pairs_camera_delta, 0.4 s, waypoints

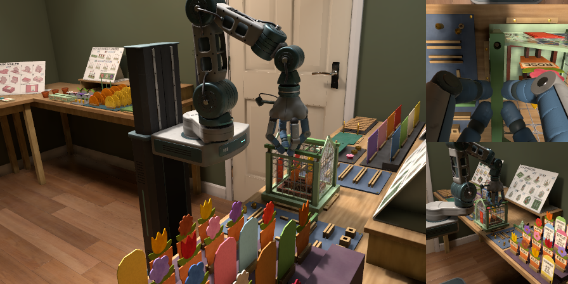R 223 19 1068, 5 95 32, 99 -10 12, 18, tips 0 -19 155, 18 0 156, 0 18 157, -19 0 157. Base. Camera 552, -4 -95 -32

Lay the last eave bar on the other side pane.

position x=+0 y=+6 z=+2 grip=-15 thumb thumb_x=+0 thumb_y=+21 thumb_z=-12 index index_x=-34 index_y=+0 index_z=-25 middle middle_x=-2 middle_y=-37 middle_z=-27 ring ring_x=+37 ring_y=+0 ring_z=-27 | base forward=+0 left=+0 turn_left=+0.0
